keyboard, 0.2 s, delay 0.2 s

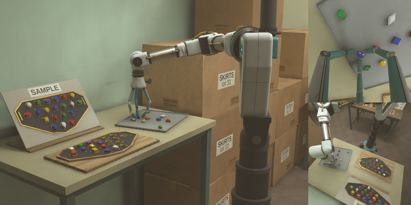R -81 547 2013, 0 100 0, 22 0 -97, 33, tips 0 -23 199, 20 11 199, -20 12 200. Base. Camera 569, 0 23 97, 100 0 0

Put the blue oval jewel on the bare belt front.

> x6 thumb 0 3 0 index -4 -2 0 middle 6 -4 -1
